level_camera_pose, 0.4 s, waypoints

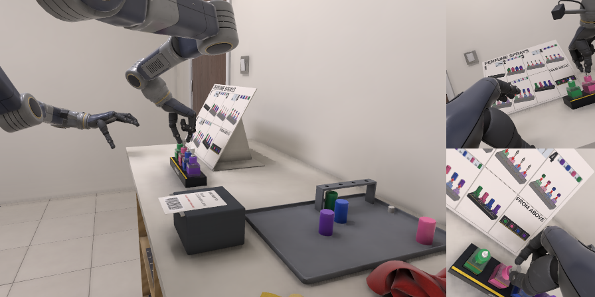R -122 203 952, 5 100 2, 93 -5 37, 4, tips 16 32 125, 16 58 125, 6 44 67, -10 41 60, -21 40 54. L -364 221 1111, 73 66 -15, -67 66 -33, 96, tips 15 12 123, 21 -106 124, 4 -106 125, -13 -107 122, -28 -104 102. Base. Camera 1149, 0 24 97, 100 -1 0
R470551488505600502593495537004t500500500i500500500m500500500r500500500l500500500 L409555528573566485433566467096t500500500i500500500m500500500r500500500l500500500 B500500500

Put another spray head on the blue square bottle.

R470550488506600502593494537008t500497500i500503500m500499504r500499503l500500502
